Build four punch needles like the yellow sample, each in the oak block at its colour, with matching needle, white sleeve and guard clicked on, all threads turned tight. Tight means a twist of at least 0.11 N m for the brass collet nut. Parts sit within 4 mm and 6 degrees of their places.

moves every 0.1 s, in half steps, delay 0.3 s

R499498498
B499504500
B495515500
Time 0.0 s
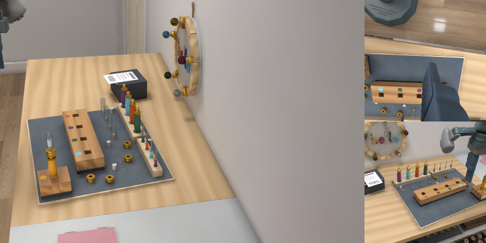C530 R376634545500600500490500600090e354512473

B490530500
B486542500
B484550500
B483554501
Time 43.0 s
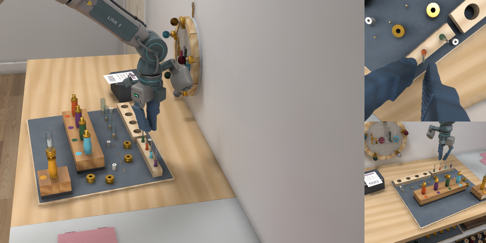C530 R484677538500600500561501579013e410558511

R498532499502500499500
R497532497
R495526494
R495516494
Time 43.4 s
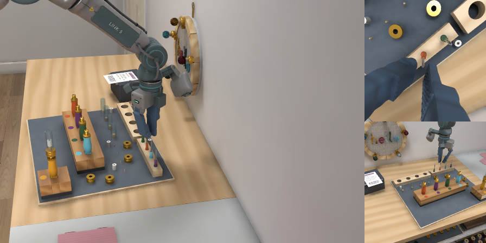C530 R484683538500600500561500579013e412562511

R497510495
R497504497
hold
hold
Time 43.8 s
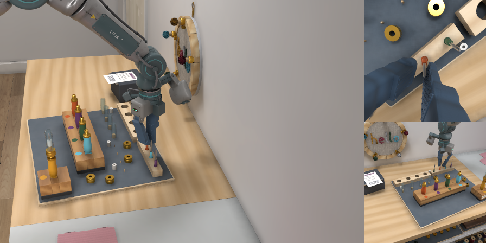C530 R484688538500600501561500579013e413564512

hold
R499498498
R499498498500500500487
hold
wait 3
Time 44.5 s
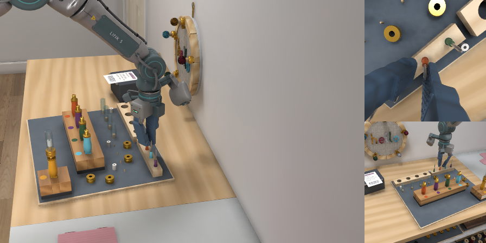C530 R484688538500600500561500579013e413564512

hold
R499492498
R499484498
R498468499
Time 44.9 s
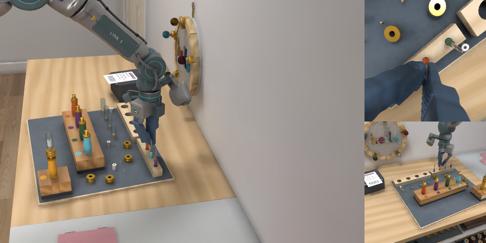C530 R484688538500600500561500579003e413564512

R496450501
R483436508
R463432518
R445434532
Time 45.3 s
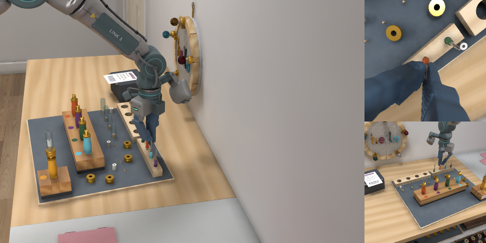C530 R484684538500600500561500579003e411560511

R430442540
R420450545
R415458548
R415462548
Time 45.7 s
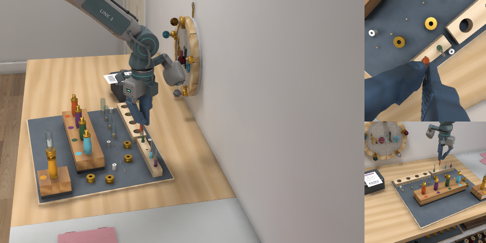C530 R477672542500600501561499579003e405551512

R413466549
R413468549
R413470549
R414472550
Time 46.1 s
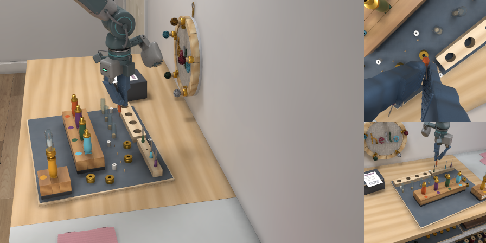C530 R458662554501600500561499579003e390537517

R417476549
R423480544
R433482537
R445486530
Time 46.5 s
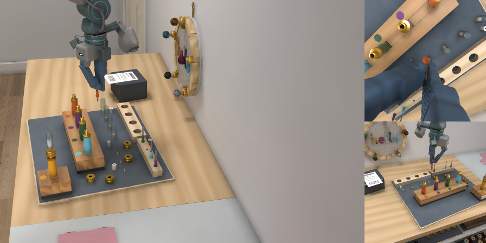C530 R441657564501600500561500579003e381532520

R455494524
R468500516
R481502509
R491502504
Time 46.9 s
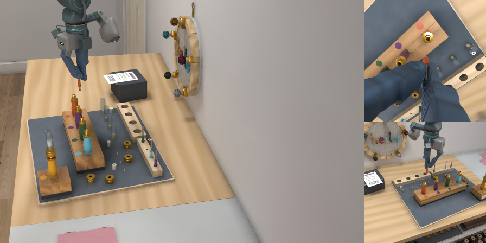C530 R426653574500600500561500579003e372528523

hold
hold
hold
R497502497498500499500
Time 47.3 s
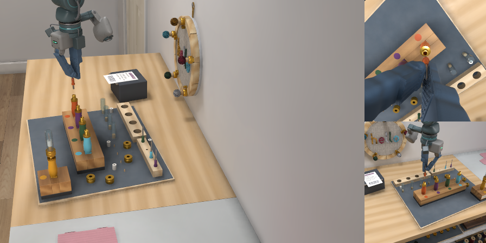C530 R422655576500600500561500579003e371528524

R497506497
R497514497498500499500
R499518498
R499520498
R499518498
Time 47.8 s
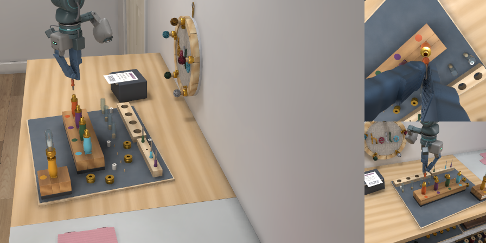C530 R422655576500600499561501579003e371529524

R499516498
R499516498
R497514497
R499508498
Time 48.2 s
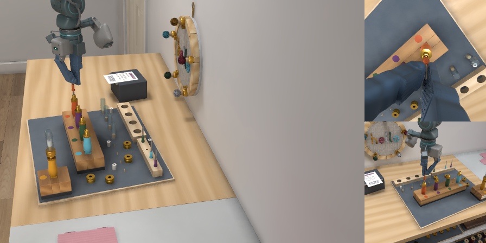C530 R422661576500600499561501579003e373531527

hold
R499498498
hold
hold
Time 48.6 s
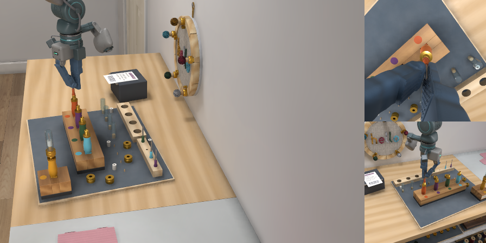C530 R422663576500600499561501579003e374532528

R497498497500500500510
R497498497500500500507
hold
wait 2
R499496498
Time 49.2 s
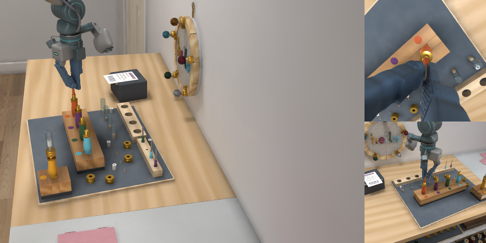C530 R422664576500600499561501579013e374532528

R500492500
R500484500
R500470500
R500454500
R502446499
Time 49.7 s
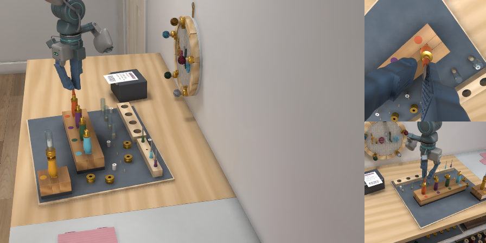C530 R422663576500600499561501579013e374532527

R506446495
R515456486
R529466471
R546482457
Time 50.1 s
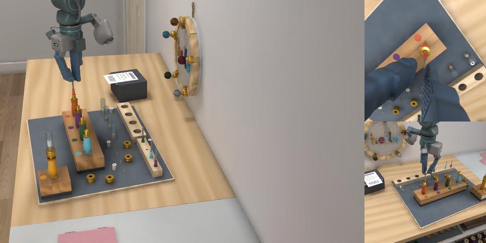C530 R423654576500600499561501579013e371528524

R562496443
R570508437
R574516434
R574520434
